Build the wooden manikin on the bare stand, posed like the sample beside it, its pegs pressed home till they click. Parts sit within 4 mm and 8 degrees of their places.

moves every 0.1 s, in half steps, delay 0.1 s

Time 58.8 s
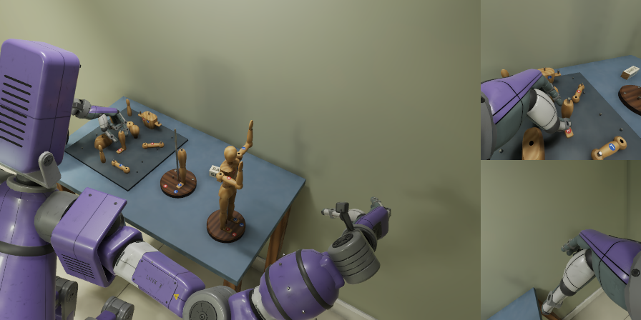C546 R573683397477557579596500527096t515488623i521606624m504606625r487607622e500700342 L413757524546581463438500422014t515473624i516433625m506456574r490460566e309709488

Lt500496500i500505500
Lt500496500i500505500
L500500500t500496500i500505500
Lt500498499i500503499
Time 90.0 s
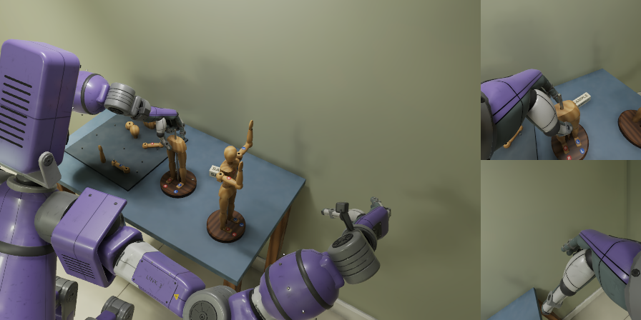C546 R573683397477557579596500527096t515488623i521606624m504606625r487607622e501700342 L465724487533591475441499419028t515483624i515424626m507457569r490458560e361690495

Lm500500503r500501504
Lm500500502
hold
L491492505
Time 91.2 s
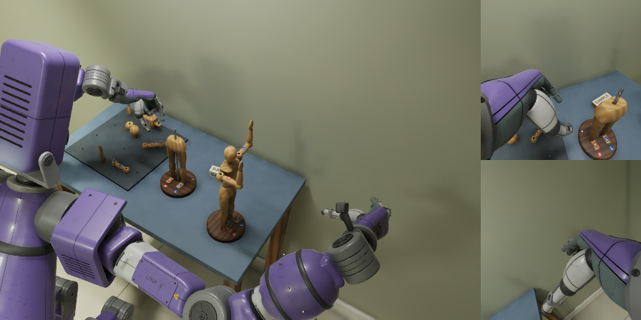C546 R573683397477557579596500527096t515488623i521606624m504606625r487607622e501700342 L446723506539588473443500418030t515484624i515423626m507456574r490460566e340693497

L434542579496494493500
L436542579496494493500
L434544579496494493500e449532488
L435542577496496493500e456526488
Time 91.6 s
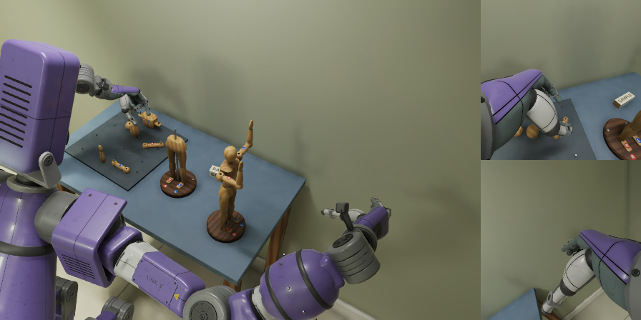C546 R573683397477557579596500527096t515488623i521606624m504606625r487607622e501700342 L430733525546584472447500415030t515484624i515423626m507456574r490460566e324704494

L435542577496496493500e462526488
L434546579495494491500
L437540576495494491500
L435542577496494493500
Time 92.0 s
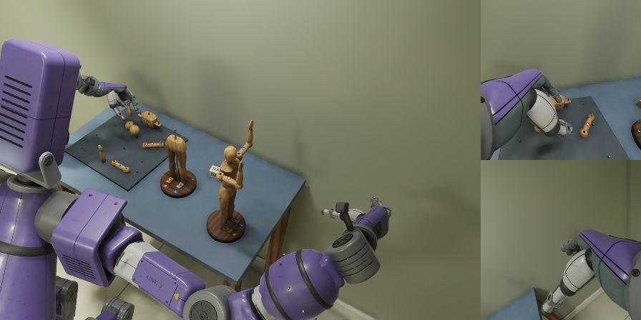C546 R573683397477557579596500527096t515488623i521606624m504606625r487607622e501700342 L418741539551581470450500413030t515484624i515423626m507456574r490460566e318709492

L434544579497494492500
L443538568497496492500
L456528551498496494500
L473518532
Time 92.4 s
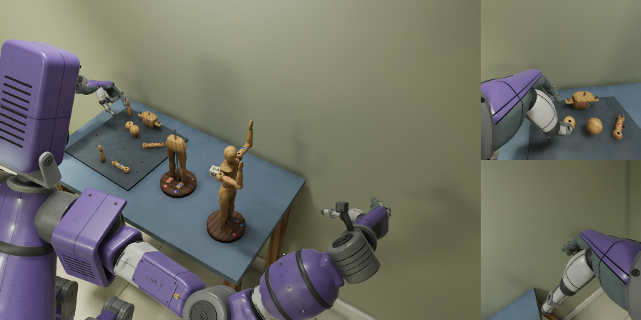C546 R573683397477557579596500527096t515488623i521606624m504606625r487607622e501700342 L404750555557577470453500412030t515484624i515423626m507456574r490460566e317717491

hold
hold
hold
L500500500
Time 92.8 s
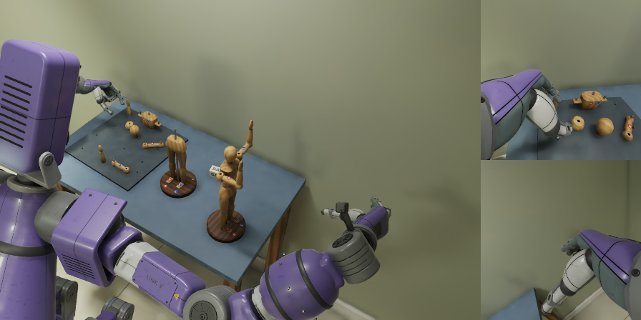C546 R573683397477557579596500527096t515488623i521606624m504606625r487607622e501700342 L402751557557577471454501411030t515484624i515423626m507456574r490460566e318718491

L511502496498500501500
L533504485e510494505
L549510475e512494504
L550518473
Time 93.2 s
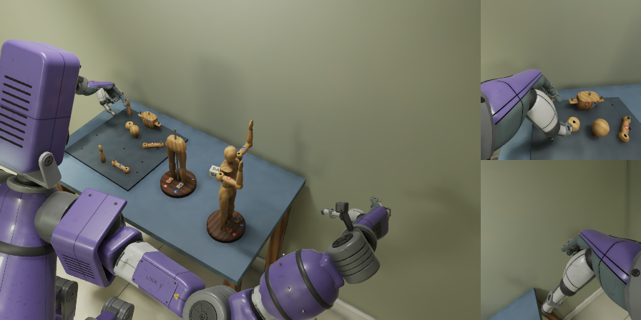C546 R573683397477557579596500527096t515488623i521606624m504606625r487607622e501700342 L408752554557577470454500411030t515484624i515423626m507456574r490460566e319717492

L537528479
L521538489
L505542496
L500542500
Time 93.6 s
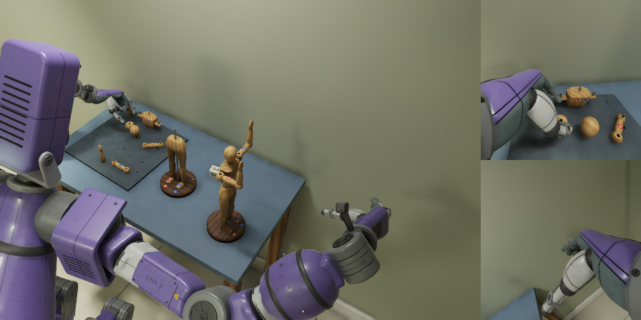C546 R573683397477557579596500527096t515488623i521606624m504606625r487607622e501700342 L413758551557577470454500411030t515484624i515423626m507456574r490460566e321719492

L500540500t500494500i500506500
L500538500
L500530500i500506500
Lt500495500i500506500
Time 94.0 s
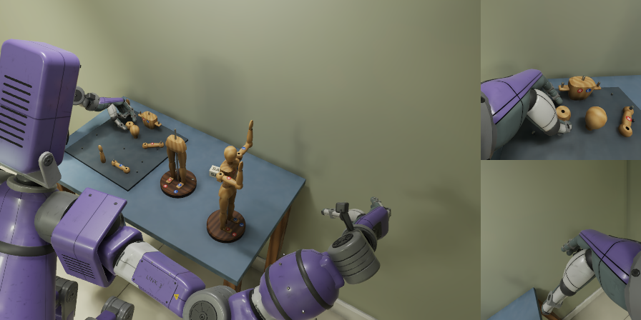C546 R573683397477557579596500527096t515488623i521606624m504606625r487607622e501700342 L413766551557576470454500411022t515479625i515428626m507456574r490460566e322724491

Lt500496500i500506500
Lt500496500i500506500
L500500500t501498499i501504499
Lt501492498i502509498m500500498r500500499
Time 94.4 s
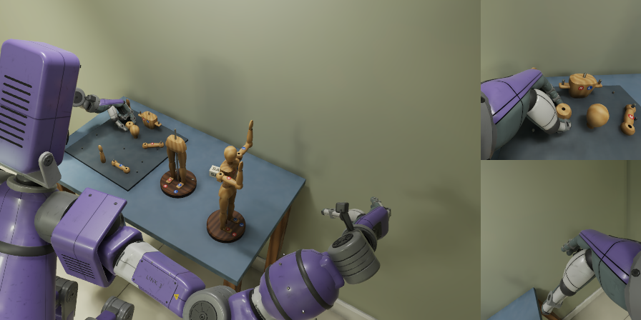C546 R573683397477557579596500527096t515488623i521606624m504606625r487607622e501700342 L413767551557576470454500411018t515477625i515432626m507456574r490460566e323725491

Lt501486497i502513496m500500497r500500497
Lt501485496i501514496m500500497
Lt502485497i502514496m500500497r500500497
L500486500i502514496m500500497r500500497
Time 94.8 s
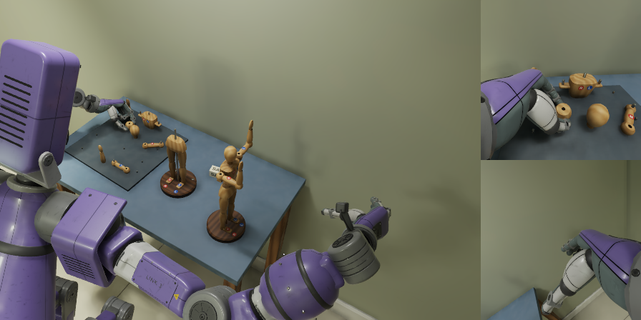C546 R573683397477557579596500527096t515488623i521606624m504606625r487607622e501700342 L413767551557577470454500411016t515475624i515433625m507456571r490460563e323725491

L500464500m500500497
L504440492m500500497r500500497e489464506
L515422476
L528418457500498500500m500500497r500499497
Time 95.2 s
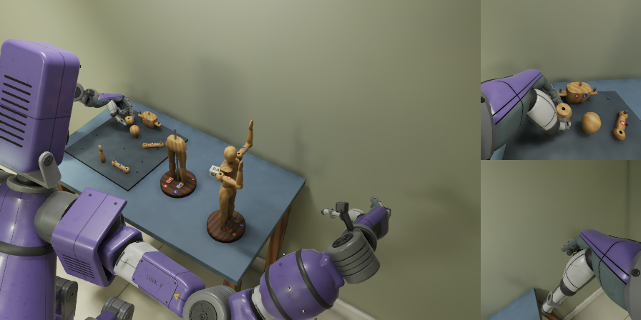C546 R573683397477557579596500527096t515488623i521606624m504606625r487607622e501700342 L414758550557577470454500411016t515475624i515433625m507456567r490459559e321721491

L538426438500496500500
L544436430498496501500m500500497r500499498
L548438425498496501500
L549440426500494500500
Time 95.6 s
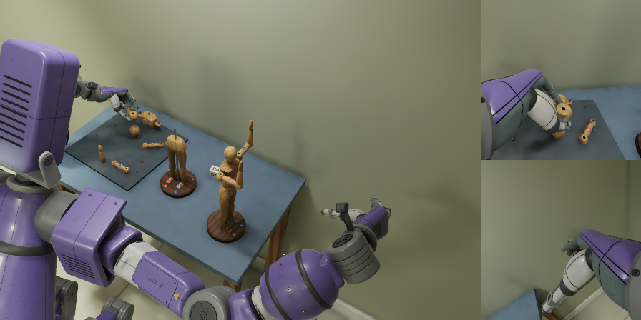C546 R573683397477557579596500527096t515488623i521606624m504606625r487607622e501700342 L423743537557577471456499410016t515475624i515433625m507456564r490458557e318712492

L549440426500494500500m500499499r500498499e513464506
L546440425e520462508
L546440425498496501500
L548440425498494501500
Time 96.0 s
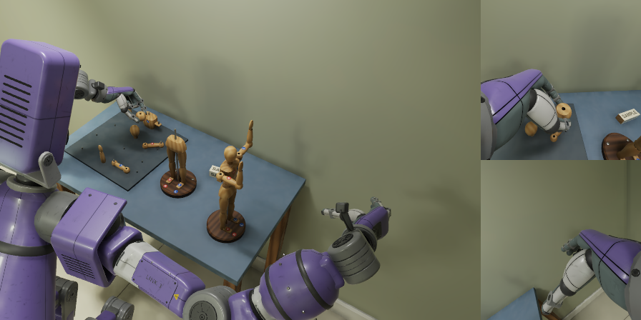C546 R573683397477557579596500527096t515488623i521606624m504606625r487607622e501700342 L434729520558577474460499408016t515475624i515433625m507455563r490456556e323703494

L549438426
L547440427499496498500
L547440427500494500500e553454505
L548438425500494500500e560450503
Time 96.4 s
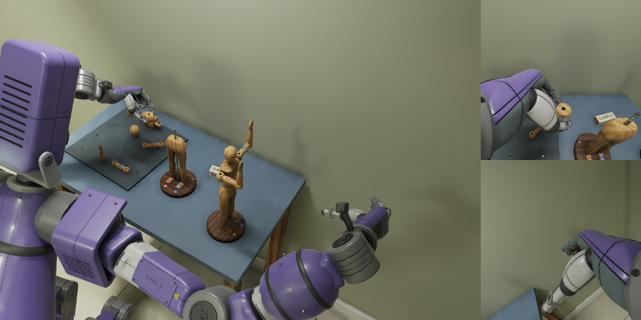C546 R573683397477557579596500527096t515488623i521606624m504606625r487607622e501700342 L443717506560576476463499407016t515475624i515433625m507455563r490456555e330698496

L547440427500496500500e559450499
L553452431e568456496
L560470442500498500500e576466493
L560490459e570482493
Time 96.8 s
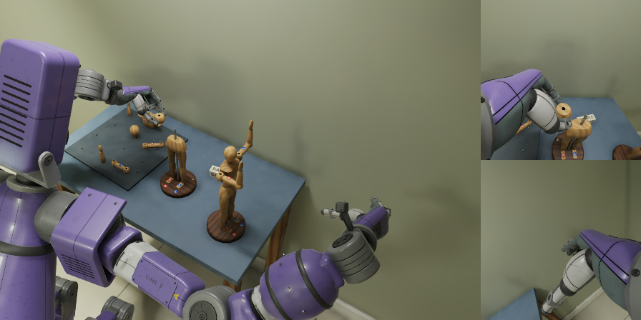C546 R573683397478557579596500527096t515488623i521606624m504606625r487607622e500700342 L456706490560577478466500406016t515475624i515433625m507455563r490456555e347686495

L556500473e561488492
L538504487e539498495
L519504494
hold
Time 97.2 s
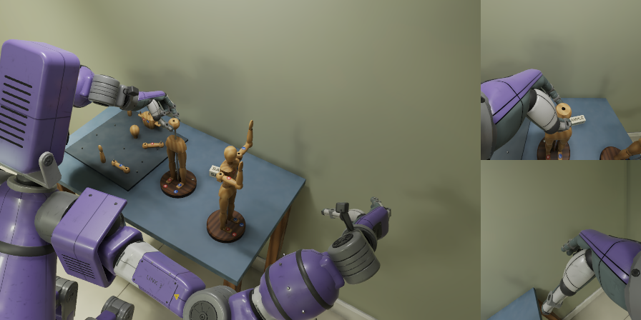C546 R573683397477557579596500527096t515488623i521606624m504606625r487607622e501700342 L465706486560577478466499406016t515475624i515433625m507455563r490456555e356685494

hold
L500500500500498500500
hold
hold
hold
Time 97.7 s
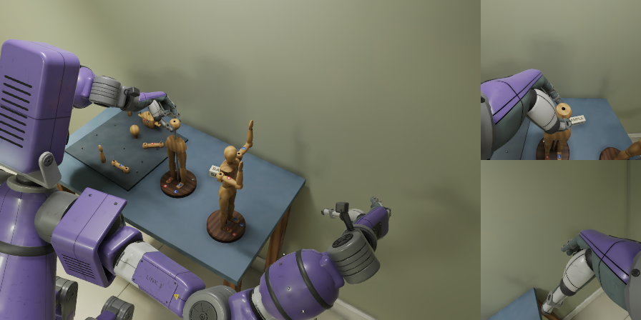C546 R573683397477557579596500527096t515488623i521606624m504606625r487607622e501700342 L465706486560577479467499406016t515475624i515433625m507455563r490456555e356685494

L498500501499500503500
L499502503
L501508502499500503500
L500514500
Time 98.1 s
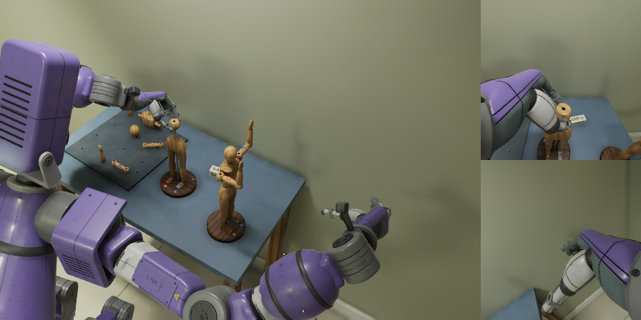C546 R573683397477557579596500527096t515488623i521606624m504606625r487607622e501700342 L465706487560577478467499406016t515475624i515433625m507455563r490456555e356684494

L500516500
L500514500
L500508500
hold
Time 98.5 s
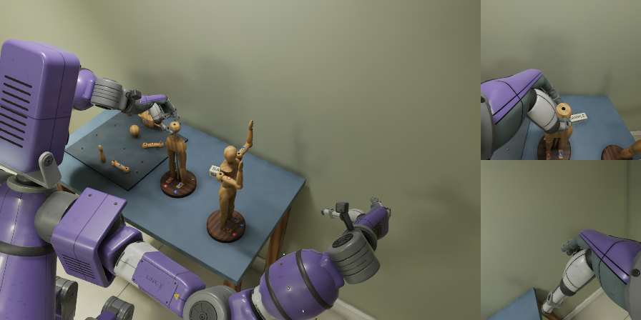C546 R573683397477557579596500527096t515488623i521606624m504606625r487607622e501700342 L465709487559578478467498406016t515475624i515433625m507455563r490456555e357686495

hold
L500514500
L500528500
L500534500
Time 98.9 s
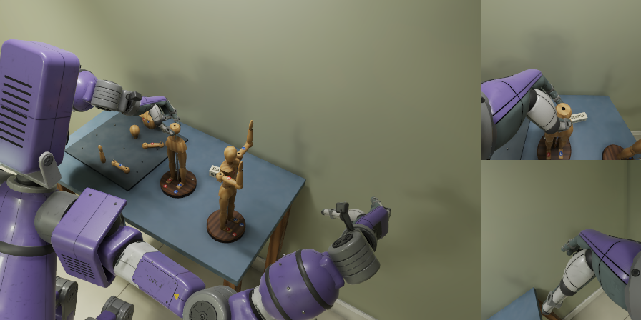C546 R573683397477557579596500527096t515488623i521606624m504606625r487607622e501700342 L465711487559578478467498406016t515475624i515433625m507455563r490456555e357687495

L500530500
L500524500
L500514500t501489497i502511497
L500508500t500496499i500504499e500500500
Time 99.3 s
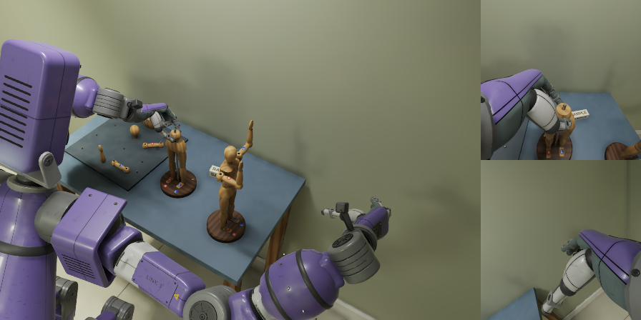C546 R573683397477557579596500527096t515488623i521606624m504606625r487607622e501700342 L465717487559578478467498406016t515475624i515433625m507455563r490456555e356691496

L500504500t500501500i500499500e496494499
Re503502501 Lt500501500i500499500e498494501
Lt500502500i500498500
Lt500502500i500498500
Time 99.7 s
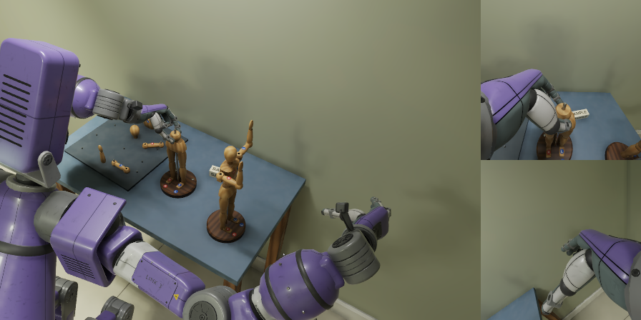C546 R573683397477557579596500527096t515488623i521606624m504606625r487607622e501700342 L465718487559578478467498406019t515477624i515431625m507455563r490456555e356690496

Lt500505500i500494500m500500502r500501502
Lt500506500i500492500m500501505r500501505
Li500494500m500500506r500501505
Lm499500506r500501505
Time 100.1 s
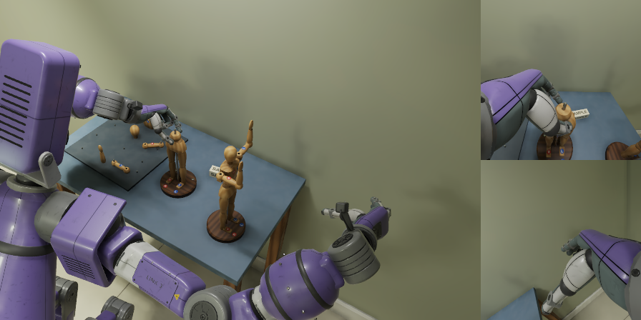C546 R573683397477557579596500527096t515488623i521606624m504606625r487607622e501700342 L465718487559578478467498406027t515482624i515424625m507456566r490457559e356690496

Lm499500506r500501505
Lm500501505r500501504
Lm500501503r500501503
Lr500501502
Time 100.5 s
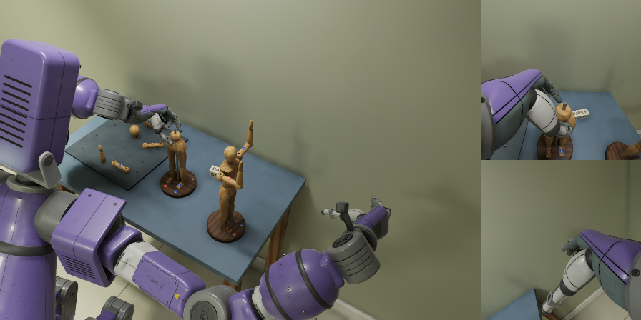C546 R573683397477557579596500527096t515488623i521606624m504606625r487607622e501700342 L465718487559578478467498406029t515484624i515423625m506457574r490459565e356690496

L496500501
L477498508
L458496519
L444502540500502500500
L444516559500506500500
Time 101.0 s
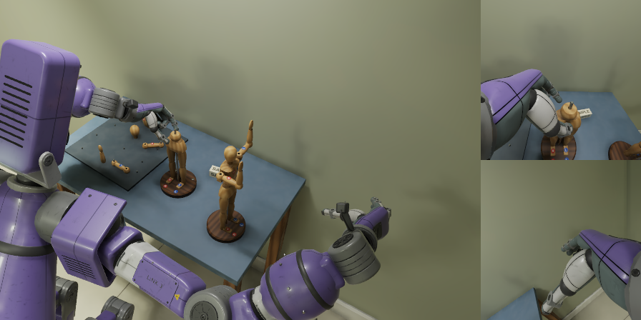C546 R573683397477557579596500527096t515488623i521606624m504606625r487607622e501700342 L460717488559578478467498405029t515484624i515423625m506457574r490460566e351691496

L446528577500508500500e425528502
L452536584499508498500e436530498
L456538589499508498500e442530496
L457540591500508500500e452528495
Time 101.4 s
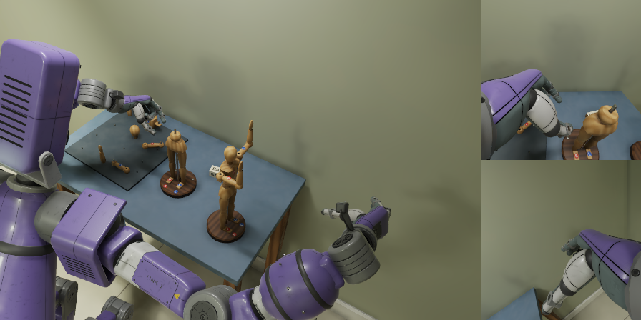C546 R573683397477557579596500527096t515488623i521606624m504606625r487607622e501700342 L448723505558577474462498408029t515484624i515423625m506457574r490460566e334698496

L457540591502508499500e460526494
L456542589502508499500
L456540589500508500500
L456540589500508500500
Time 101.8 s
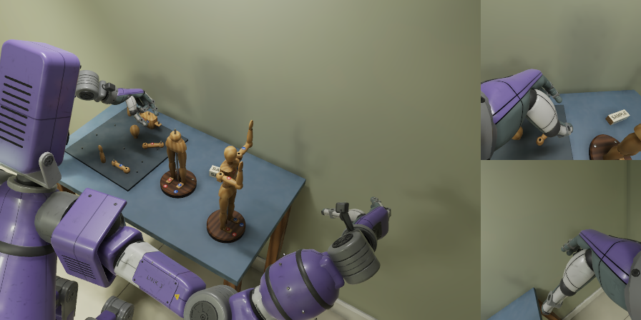C546 R573683397477557579596500527096t515488623i521606624m504606625r487607622e501700342 L438732524557577471456499410029t515484624i515423625m506457574r490460566e327704495

L456540589501508497500
L456540589501508497500
L456540589502508499500
L458540588503510501500
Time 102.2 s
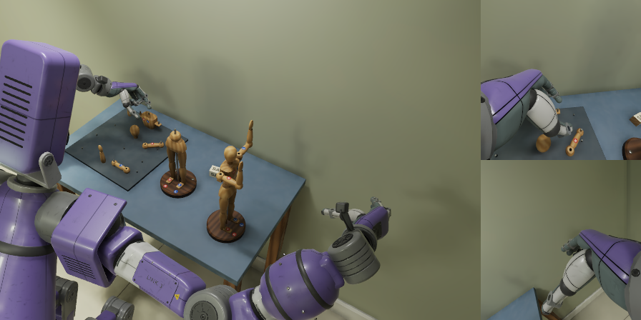C546 R573683397477557579596500527096t515488623i521606624m504606625r487607622e501700342 L429739540556576468452499412029t515484624i515423625m506457574r490460566e327710495

L458538588503510501500
L459538586502508499500
L466532568502506499500
L474524549
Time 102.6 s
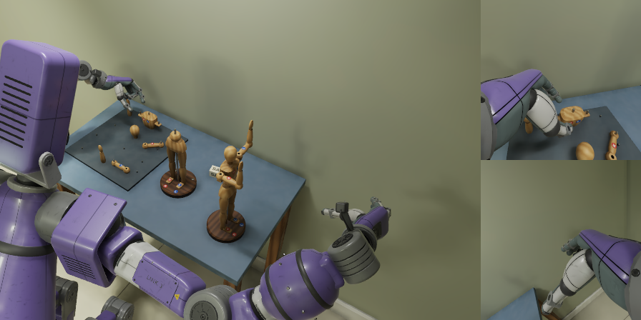C546 R573683397477557579596500527096t515488623i521606624m504606625r487607622e501700342 L420747559554576465446500416029t515484624i515423625m506457574r490460566e336716496

L486512526
L495502510500500500500
L499500503
hold
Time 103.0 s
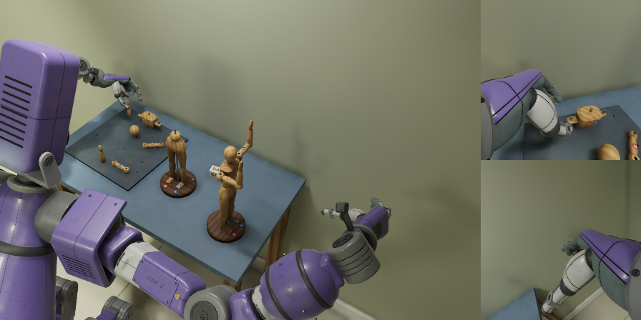C546 R573683397477557579596500527096t515488623i521606624m504606625r487607622e501700342 L417751565554576464444500417029t515484624i515423625m506457574r490460566e344716497

hold
hold
L515504489
L532506476
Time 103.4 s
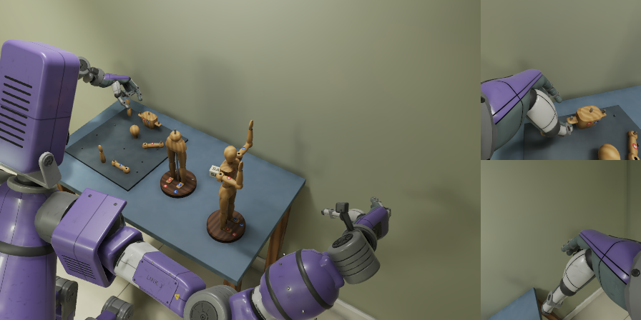C546 R573683397477557579596500527096t515488623i521606624m504606625r487607622e501700342 L417751565554576464444500417029t515484624i515423625m506457574r490460566e344716497

L544510468503500501500e489502499
L550512466
L550514466
L543520471t500497500i500503500
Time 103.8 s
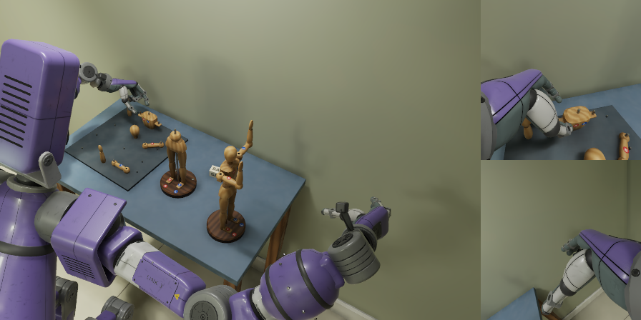C546 R573683397477557579596500527096t515488623i521606624m504606625r487607622e501700342 L427753558553577465444500417029t515484624i515423625m506457574r490460566e342718496

L526526483t500495500i500505500
L510528492t500495500i500505500
L501518497t500496500i500505500
Lt500496500i500506500
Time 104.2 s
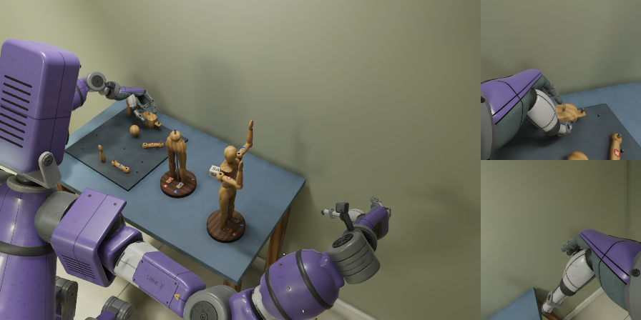C546 R573683397477557579596500527096t515488623i521606624m504606625r487607622e501700342 L431758555553577465444500417023t515480624i515427626m506457574r490460566e343720496

L500500500t500496500i500506500
Lt500496500i500506500
Lt500499500i500503500
Lt501494499i501507498m500500499r500500499
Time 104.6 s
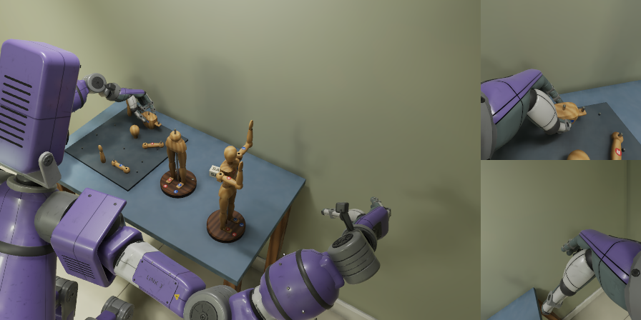C546 R573683397477557579596500527096t515488623i521606624m504606625r487607622e501700342 L431758555553577465444500417018t515477625i515431626m506457574r490460566e343720496

Lt501489497i502512496m500500497r500500497
Lt501485497i502515496
L500496500i502513496m500500497r500500497
L500480500t501485497i501514497m500500497r500500497
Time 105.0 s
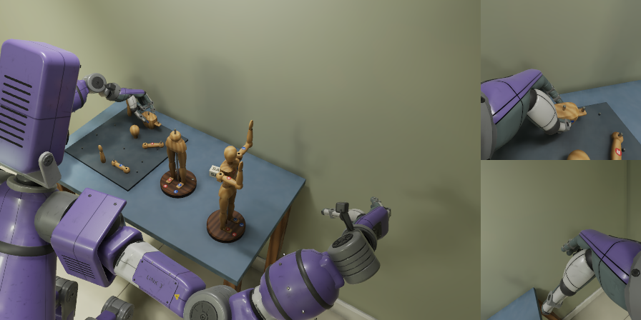C546 R573683397477557579596500527096t515488623i521606624m504606625r487607622e501700342 L431758555553577465444500417017t515476624i515433625m506457571r490460563e343720496

L501462496i502514496m500500497
L506454481500498500500m500500497r500500497
L513450464
L521444444m500500497r500499497e465464501
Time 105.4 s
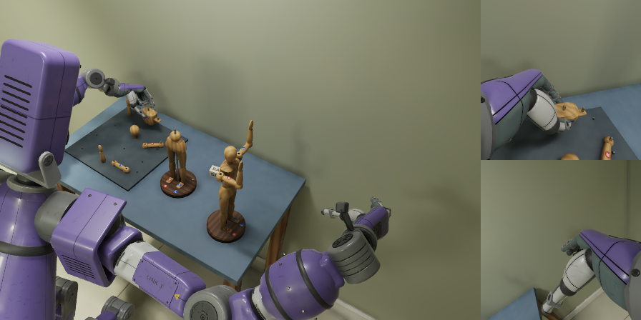C546 R573683397477557579596500527096t515488623i521606624m504606625r487607622e501700342 L433749551554577465445500416016t515476624i516433625m506457567r490460559e339716496

L525436430500498500500e465450503
L527430423m500500497r500499498e468450500
L526430421498498501500
L527430423498498501500t502485496m500499498r500499499
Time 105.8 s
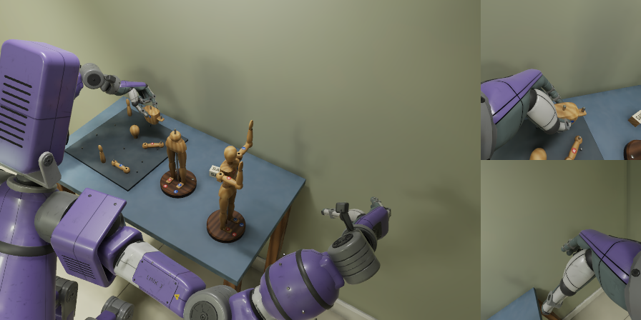C546 R573683397477557579596500527096t515488623i521606624m504606625r487607622e501700342 L439735536554577466446500416016t515476624i516433625m506457564r490458557e333706496

L526430426
L527428423500498500500
L527432423500496500500
L528432425e511448496
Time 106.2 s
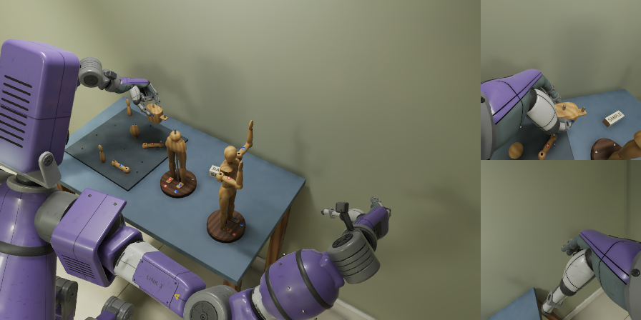C546 R573683397477557579596500527096t515488623i521606624m504606625r487607622e501700342 L444721520555577468448501414017t515476624i516433625m506456563r490458556e333697496

L528430425497498499500
L526432426498498501500
L527432423500498500500
L528434425500498500500
